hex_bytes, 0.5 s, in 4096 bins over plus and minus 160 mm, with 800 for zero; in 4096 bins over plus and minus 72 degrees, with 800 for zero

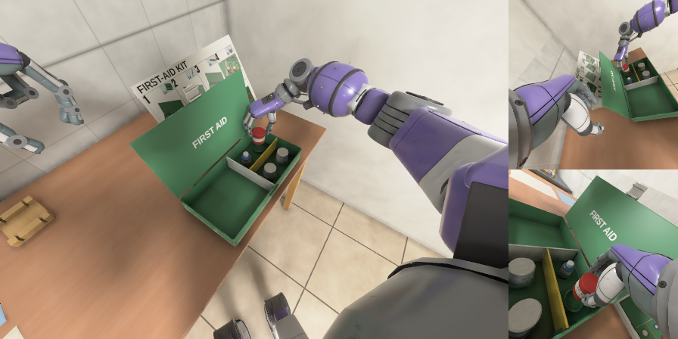R 11 453 476, -17 98 -5, -97 -18 -18, 38, tips 15 14 125, 24 68 126, 6 66 125, -10 43 56. L -274 174 189, 0 100 0, -26 0 -97, 41, tips 15 -19 124, 24 -74 126, 6 -74 126, -10 -40 66. Base. Head -25 55. Camera 545, 0 82 57, 100 0 0

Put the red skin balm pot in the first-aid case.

7F87CD900800800800C2C800800800800800800800800800800800800800800800800800800938800800800800800800800800800800800800800800800800800
